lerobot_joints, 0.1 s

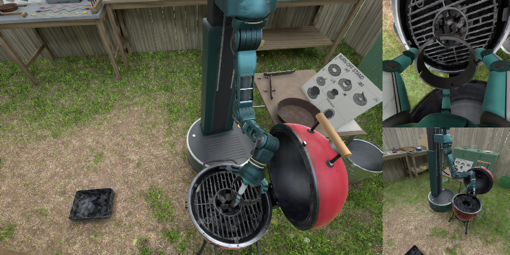R joints 7 20 99 -29 -85 -137, 537 -110 628, 10 -2 -99, -57 82 -8, 119, tips 0 -69 153, 59 34 153, -57 33 153. Torso joints 427. Base. Camera 824 -412 1465, -62 14 -77, 24 97 -2
{"j1.pos": 6.8, "j2.pos": 20.3, "j3.pos": 99.4, "j4.pos": -29.4, "j5.pos": -85.1, "j6.pos": -136.9, "grip.pos": 80, "thumb_x.pos": 0.0, "thumb_y.pos": -68.8, "thumb_z.pos": 153.1, "index_x.pos": 59.3, "index_y.pos": 34.2, "index_z.pos": 152.9, "middle_x.pos": -57.1, "middle_y.pos": 33.0, "middle_z.pos": 153.0, "t1.pos": 426.8, "forward.pos": 0.0, "left.pos": 0.0, "turn_left.pos": 0.0}

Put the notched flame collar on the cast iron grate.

{"j1.pos": 7.6, "j2.pos": 15.4, "j3.pos": 102.9, "j4.pos": -30.3, "j5.pos": -77.2, "j6.pos": -133.7, "grip.pos": 71, "thumb_x.pos": 0.0, "thumb_y.pos": -41.0, "thumb_z.pos": 152.9, "index_x.pos": 20.3, "index_y.pos": 15.2, "index_z.pos": 149.9, "middle_x.pos": -22.1, "middle_y.pos": 14.0, "middle_z.pos": 149.0, "t1.pos": 426.9, "forward.pos": 0.1, "left.pos": 0.0, "turn_left.pos": 0.0}
